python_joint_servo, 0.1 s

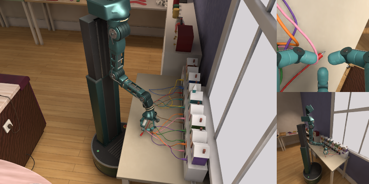R joints -1 -13 93 -7 -46 135, 367 -84 62, 9 -55 -83, -79 -55 28, 21, tips 0 -20 137, 16 9 136, -16 9 136. Torso joints 826. Base. Camera 939 -867 1309, -47 57 -67, 77 64 2
arm.servo_j([-0.023, -0.221, 1.629, -0.116, -0.803, 2.350])
arm.gripper.move(0.021)
arm.move_thumb(0.000, -0.020, 0.137)
arm.move_index(0.016, 0.009, 0.136)
arm.move_middle(-0.016, 0.009, 0.136)
torso.move(0.826)
base.move(0.000, 0.000, 0.000)

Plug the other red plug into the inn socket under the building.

arm.servo_j([-0.118, -0.256, 1.634, -0.265, -0.809, 2.614])
arm.move_thumb(0.000, -0.019, 0.137)
arm.move_index(0.015, 0.009, 0.136)
